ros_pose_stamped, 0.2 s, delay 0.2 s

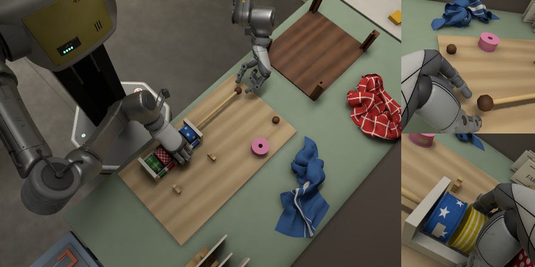R 494 29 30, 0 9 -100, 100 -1 0, 78, tips 11 4 134, 25 98 136, 7 99 135, -11 99 131. L 495 348 52, -12 -71 -70, -99 0 17, 18, tips 15 -26 134, 17 -74 135, 7 -47 75, -11 -44 70. Base. Camera 798 -164 1093, -25 24 -94, 69 72 0
right_pose: {position: {x: 0.4945, y: 0.0286, z: 0.0296}, orientation: {x: -0.710, y: -0.703, z: -0.030, w: 0.032}}
right_gripper: {position: 0.0783}
right_thumb: {thumb_x: 0.0109, thumb_y: 0.0037, thumb_z: 0.1340}
right_index: {index_x: 0.0251, index_y: 0.0978, index_z: 0.1356}
right_middle: {middle_x: 0.0069, middle_y: 0.0986, middle_z: 0.1354}
right_ring: {ring_x: -0.0111, ring_y: 0.0988, ring_z: 0.1312}
left_pose: {position: {x: 0.4952, y: 0.3482, z: 0.0522}, orientation: {x: 0.675, y: -0.627, z: 0.213, w: 0.325}}
left_gripper: {position: 0.0178}
left_thumb: {thumb_x: 0.0146, thumb_y: -0.0265, thumb_z: 0.1342}
left_index: {index_x: 0.0166, index_y: -0.0742, index_z: 0.1352}
left_middle: {middle_x: 0.0071, middle_y: -0.0468, middle_z: 0.0749}
left_ring: {ring_x: -0.0106, ring_y: -0.0440, ring_z: 0.0697}
base: {forward: 0.0000, left: 0.0000, turn_left: 0.000}

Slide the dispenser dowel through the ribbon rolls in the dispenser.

right_pose: {position: {x: 0.4941, y: 0.0283, z: 0.0279}, orientation: {x: -0.710, y: -0.703, z: -0.029, w: 0.031}}
right_gripper: {position: 0.0637}
right_thumb: {thumb_x: 0.0139, thumb_y: 0.0577, thumb_z: 0.1221}
right_index: {index_x: 0.0230, index_y: 0.0658, index_z: 0.1326}
right_middle: {middle_x: 0.0058, middle_y: 0.0817, middle_z: 0.1335}
right_ring: {ring_x: -0.0107, ring_y: 0.0898, ring_z: 0.1313}
left_pose: {position: {x: 0.4949, y: 0.3521, z: 0.0505}, orientation: {x: 0.664, y: -0.611, z: 0.243, w: 0.355}}
left_gripper: {position: 0.0180}
left_thumb: {thumb_x: 0.0147, thumb_y: -0.0261, thumb_z: 0.1341}
left_index: {index_x: 0.0165, index_y: -0.0738, index_z: 0.1351}
left_middle: {middle_x: 0.0071, middle_y: -0.0467, middle_z: 0.0781}
left_ring: {ring_x: -0.0106, ring_y: -0.0439, ring_z: 0.0705}
